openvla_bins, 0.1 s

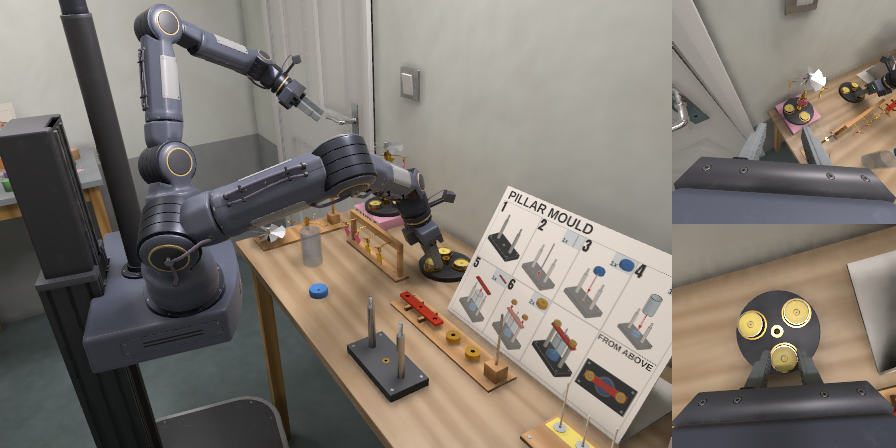R 242 86 1267, 38 78 50, 30 41 -86, 36. L -55 -330 1538, 78 60 19, -14 45 -88, 50. Camera 699, -6 -89 -45

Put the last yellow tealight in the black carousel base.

127 128 128 128 128 128 78 128 128 128 128 128 128 116
